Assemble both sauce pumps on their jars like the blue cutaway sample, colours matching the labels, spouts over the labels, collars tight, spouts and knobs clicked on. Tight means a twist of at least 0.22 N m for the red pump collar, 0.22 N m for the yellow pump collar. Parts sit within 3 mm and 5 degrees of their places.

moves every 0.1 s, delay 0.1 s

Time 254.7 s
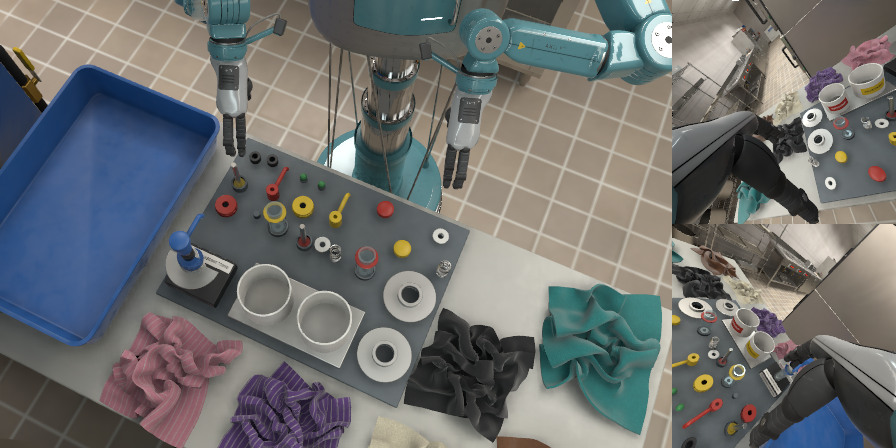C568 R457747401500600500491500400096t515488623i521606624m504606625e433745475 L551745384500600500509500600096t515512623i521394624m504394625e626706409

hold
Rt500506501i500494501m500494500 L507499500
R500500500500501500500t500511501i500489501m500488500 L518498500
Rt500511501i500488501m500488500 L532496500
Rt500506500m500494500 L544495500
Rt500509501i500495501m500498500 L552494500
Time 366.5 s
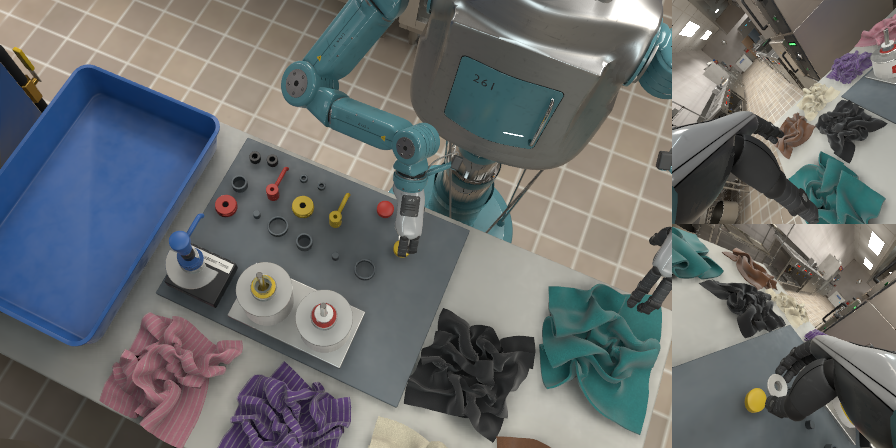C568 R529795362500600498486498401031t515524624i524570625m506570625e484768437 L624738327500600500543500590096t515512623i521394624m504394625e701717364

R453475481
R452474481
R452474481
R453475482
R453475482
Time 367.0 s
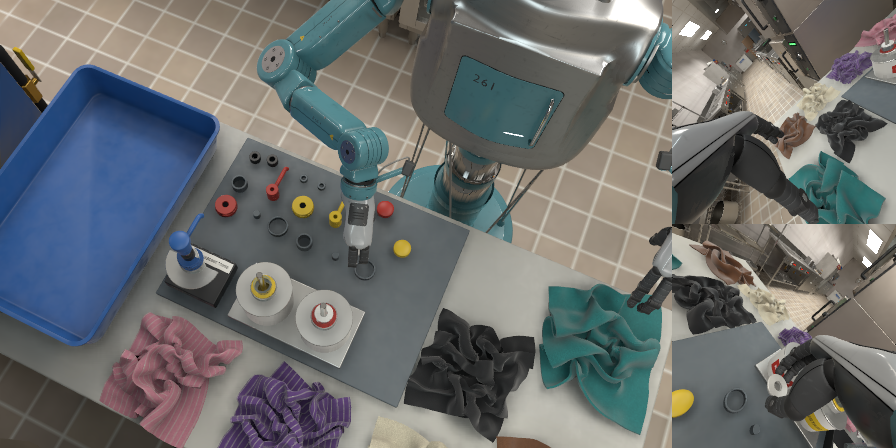C568 R506783353500600498486499401031t515524624i524570625m506570625e474756438 L624738327500600500543500590096t515512623i521394624m504394625e701717364

R453475481
R453474481500500500500
R453474481
R453475481
R453477481
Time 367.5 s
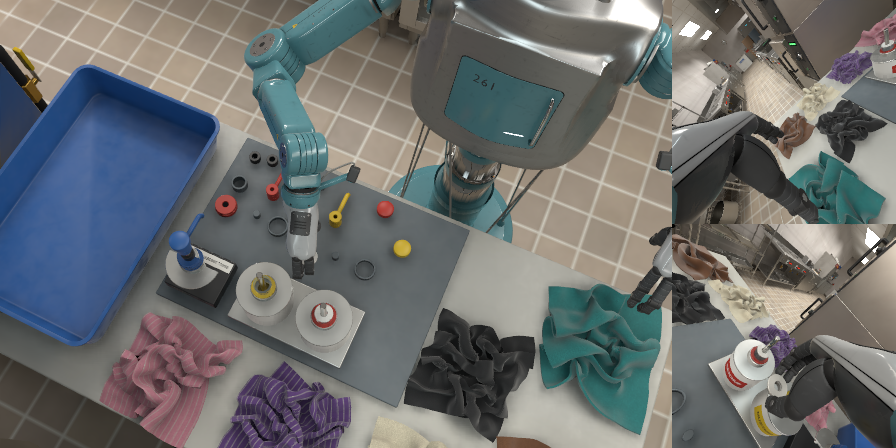C568 R481770343500600499486499401031t515524624i524570625m506570625e470746434 L624738327500600500543500590096t515512623i521394624m504394625e701717364

R455480482501500501500
R464485486
R475492490
R486500494
R495505498
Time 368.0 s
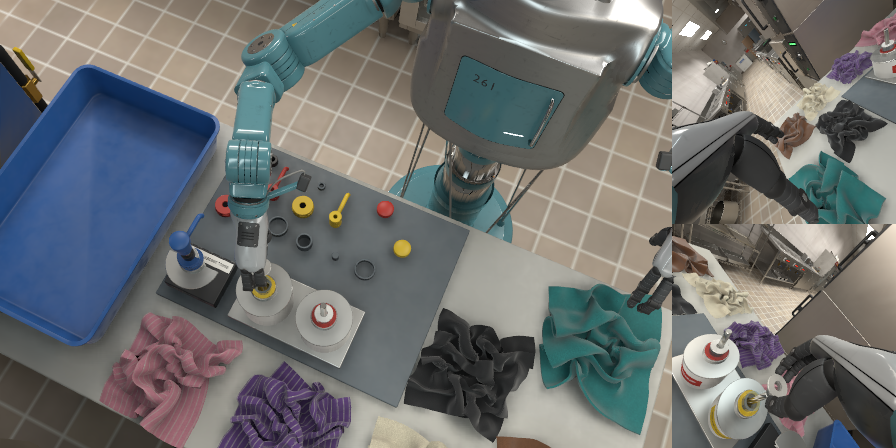C568 R465763337500600500486500401031t515524624i524570625m506570625e471740428 L624738327500600500543500590096t515512623i521394624m504394625e701717364

R500506500
hold
hold
hold
R499507500498500500500
R498513500497500501500
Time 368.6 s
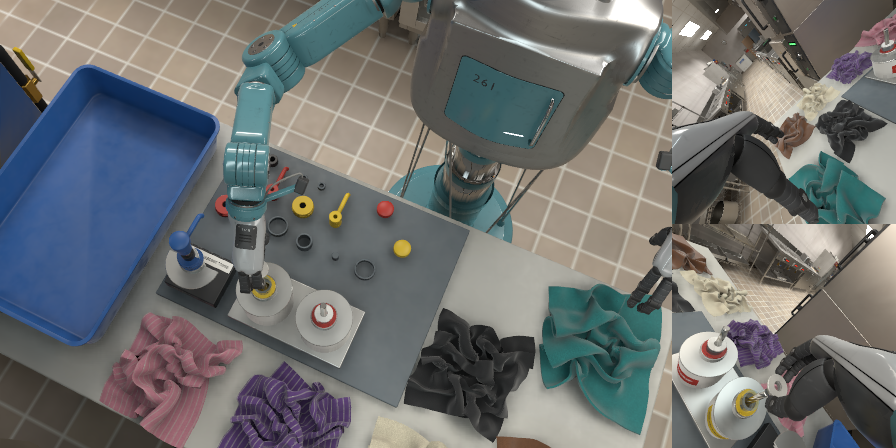C568 R465765337499600499486499401031t515524624i524570625m506570625e471741429 L624738327500600500543500590096t515512623i521394624m504394625e701717364

R498514500
R499511500
R500511500
R500510500
R500506500
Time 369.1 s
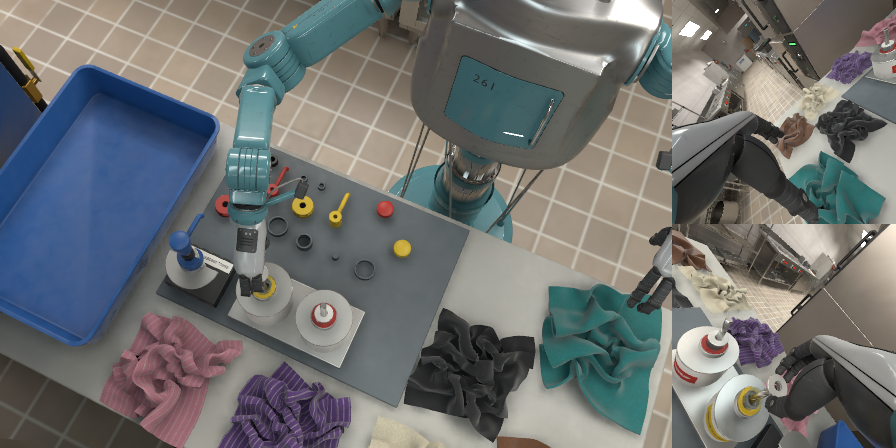C568 R464771336499600497486497401031t515524624i524570625m506570625e471744431 L624738327500600500543500590096t515512623i521394624m504394625e701717364

hold
hold
hold
R500515500
R500529500
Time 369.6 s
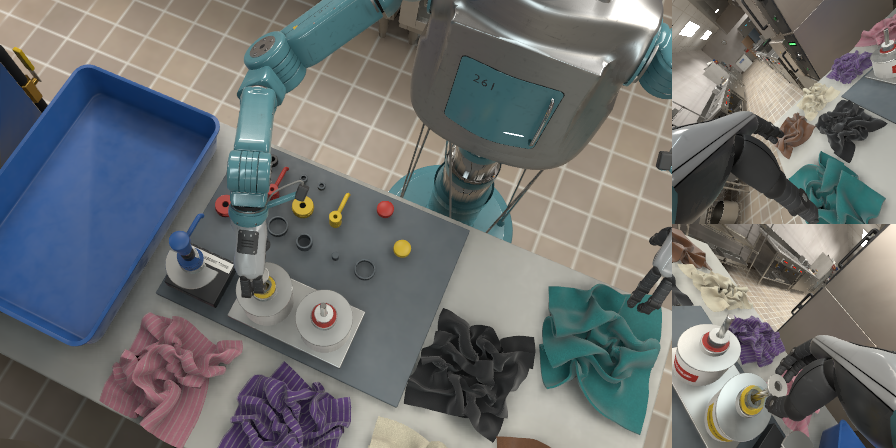C568 R464774336499600497486497401031t515524624i524570625m506570625e471745431 L624738327500600500543500590096t515512623i521394624m504394625e701717364

R500533500
R500527500499500501500
R500517500
hold
hold
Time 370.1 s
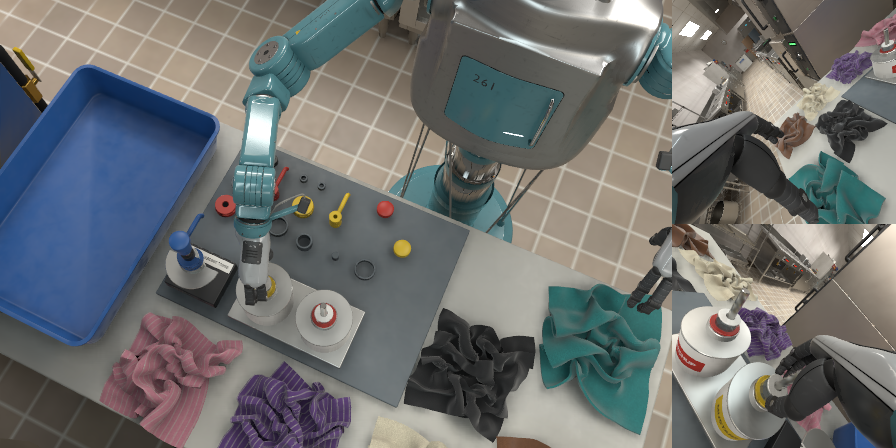C568 R464786336498600497486496401031t515524624i524570625m506570625e473750433 L624738327500600500543500590096t515512623i521394624m504394625e701717364

hold
Rt500499500i500501500m500501500
Rt500493501i500507501m500507501
Rt500487501i500513501m500513501
Rt500486500i500513500m500514500
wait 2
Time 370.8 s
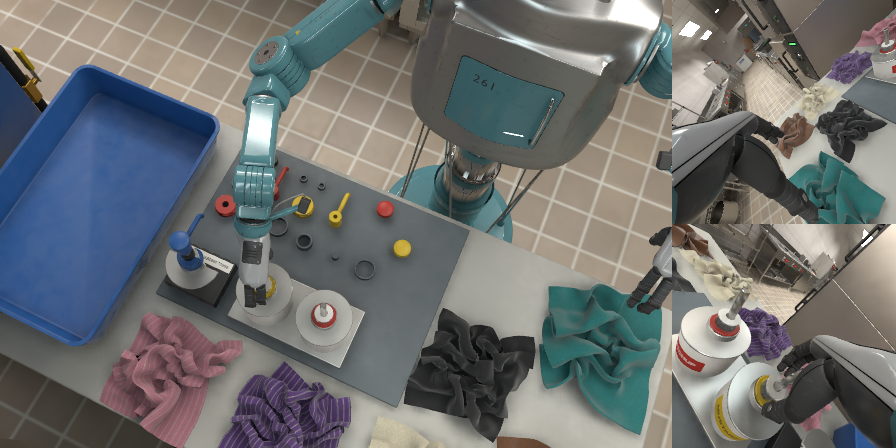C568 R464786336498600497486496401057t515511625i524583626m506583626e473750433 L624738327500600500543500590096t515512623i521394624m504394625e701717364

hold
hold
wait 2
R500495500
R500486501
R498472503500499500500e493486500
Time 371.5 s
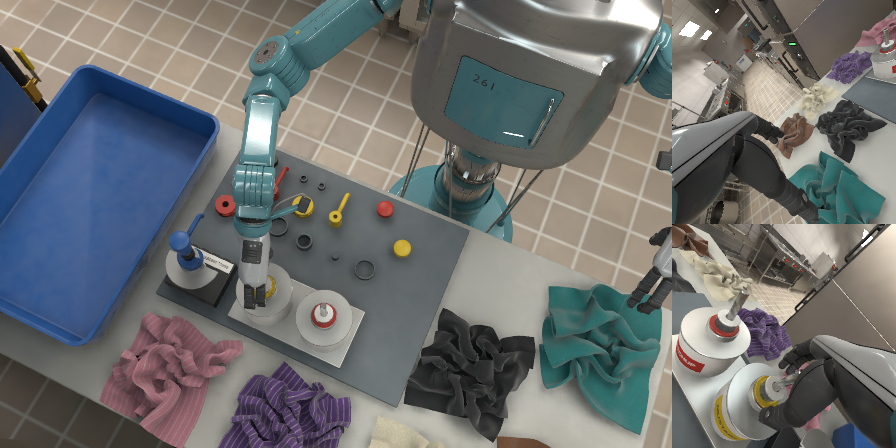C568 R464783337498600497486496401062t515508624i524585625m506586625e472749433 L624738327500600500543500590096t515512623i521394624m504394625e701717364

R497460507500498500500
R493458515501495499500
R488465526501491499500
R482479536501488500500
R479495545501486500500
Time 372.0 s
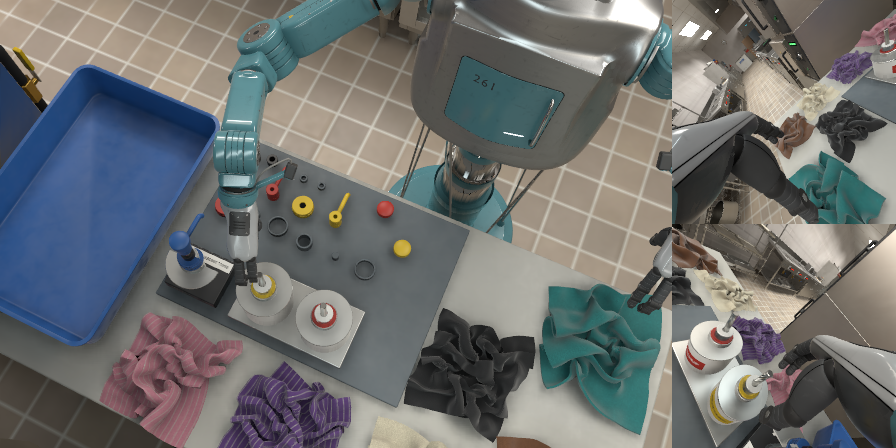C568 R459766347498600497498497400062t515508624i524585625m506586625e466741440 L624738327500600500543500590096t515512623i521394624m504394625e701717364

R477508549501485499500
R476513550501484499500
R476515549502484499500
R477516549502484499500
R479522546502486499500
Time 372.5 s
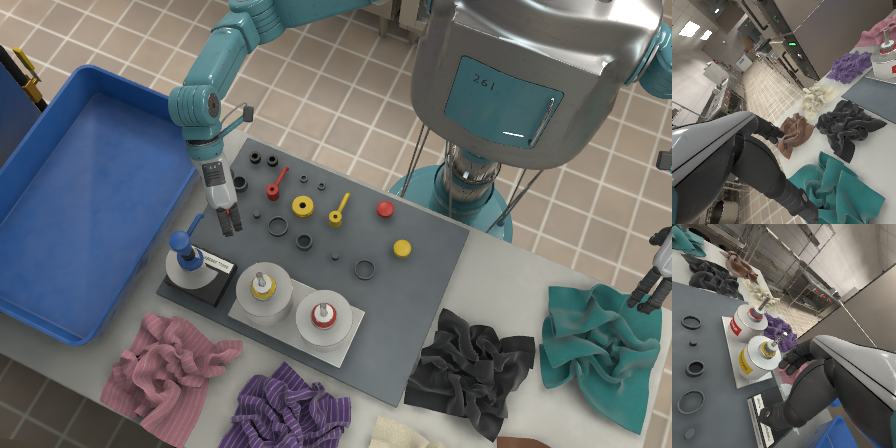C568 R447772373500600498526499403062t515508624i524585625m506586625e462740461 L624738327500600500543500590096t515512623i521394624m504394625e701717364

R481531539501488500500
R485541530501490500500
R490549521501493500500
R493553515501495500500
R495553512501496500500
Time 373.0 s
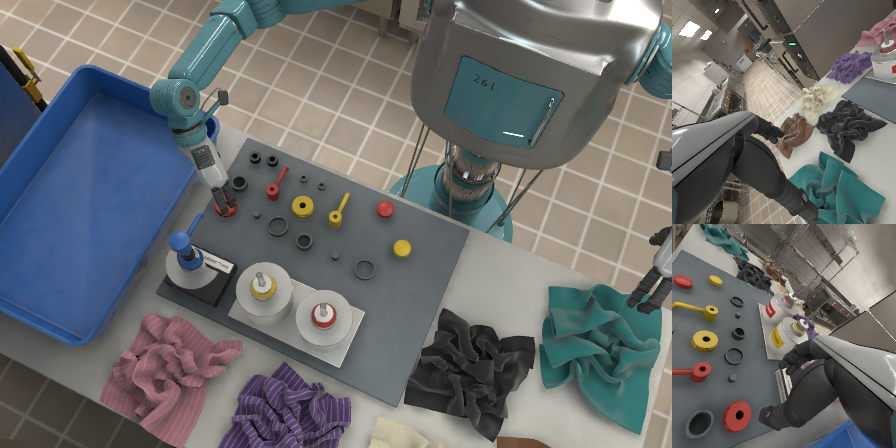C568 R440793388500600500541499409062t515508624i524585625m506586625e463744469 L624738327500600500543500590096t515512623i521394624m504394625e701717364

R495546510501497500500
R496535508e503509497
R498521505500499500500
R499509502
hold
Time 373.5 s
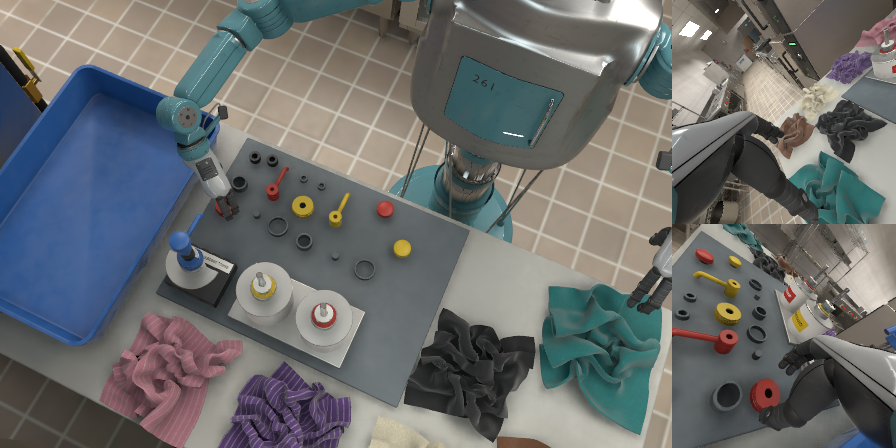C568 R439809391501600500544500410062t515508624i524585625m506586625e465749468 L624738327500600500543500590096t515512623i521394624m504394625e701717364

hold
hold
R499508499500500501500
R498516499
R499520500
R499517500
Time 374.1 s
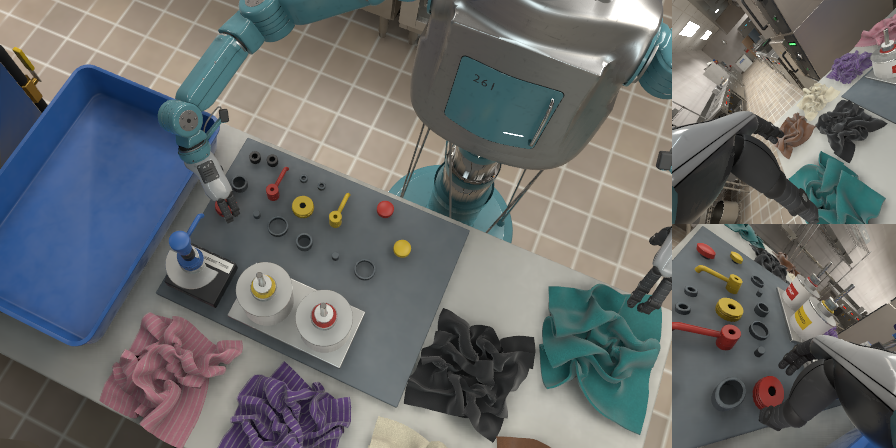C568 R438814391500600500544500410062t515508624i524585625m506586625e466752466 L624738327500600500543500590096t515512623i521394624m504394625e701717364

R500510500
hold
hold
R500500500t500504500i500496500m500497500
Rt500510500i500491500m500492500
Rt500513500i500488500m500488500
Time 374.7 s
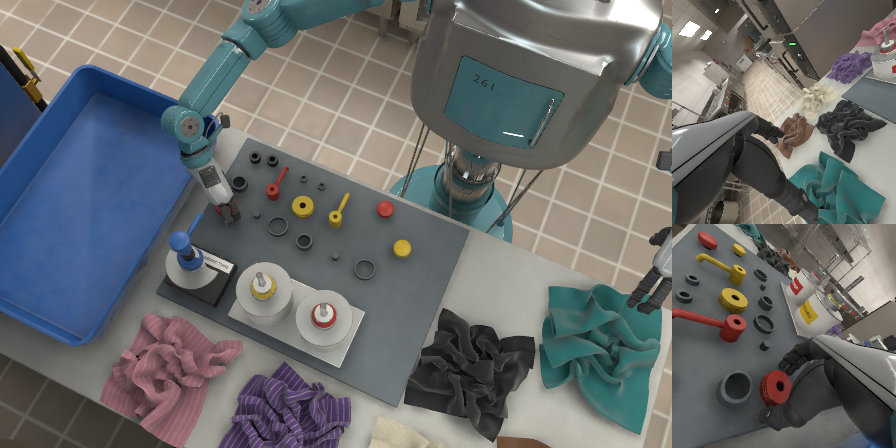C568 R438817391500600500544500410059t515510624i524583625m506584625e467753466 L624738327500600500543500590096t515512623i521394624m504394625e701717364

Rt500511500i500490500m500488500
Rt500503500i500499500m500499500
Rt501508499i499498500m500499499
Rt501515497i499495499m500496498
Rm500494498
R501499500t501515497i499491498m500491498
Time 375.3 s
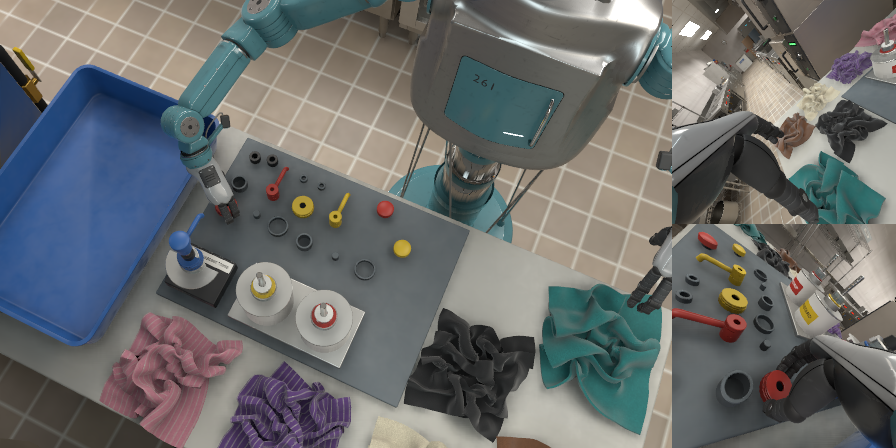C568 R438817391500600500544500410042t515520624i524576625m506577625e467753466 L624738327500600500543500590096t515512623i521394624m504394625e701717364

R502491499i499490498
R503480495500499500500
R511470486500498500500t501515497i499491499
R520466476500497500500
R527466468500496500500
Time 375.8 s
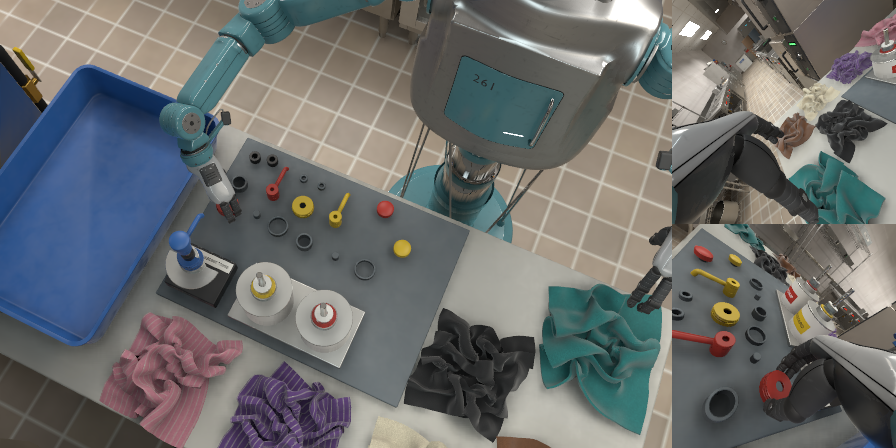C568 R443806386500600500547500412041t515519624i524574625m506575625e465750465 L624738327500600500543500590096t515512623i521394624m504394625e701717364

R530468463500495500500
R531470461500495499500
R531470461500495499500
R532470462500495500500
R532470461500495500500
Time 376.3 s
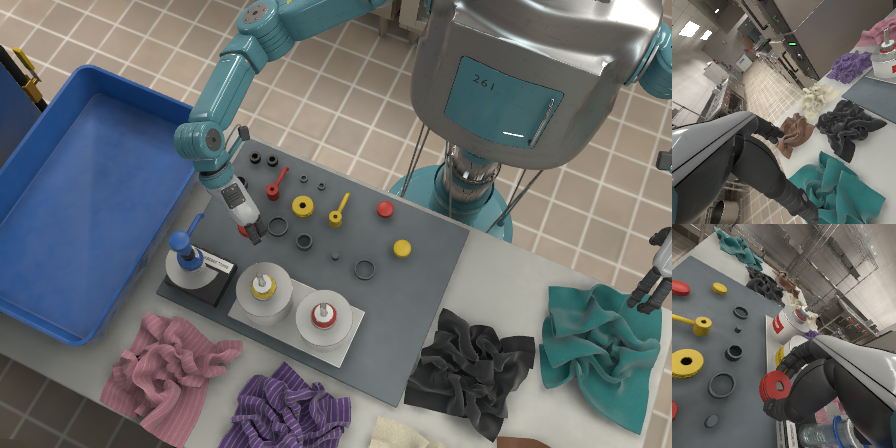C568 R459790366500600500554500416041t515519624i524574625m506575625e466749451 L624738327500600500543500590096t515512623i521394624m504394625e701717363

R532471461500495500500
R532472461499495500500
R532472461499495500500
R532472461500495500500e514483458
R532471460500495500500e517480457
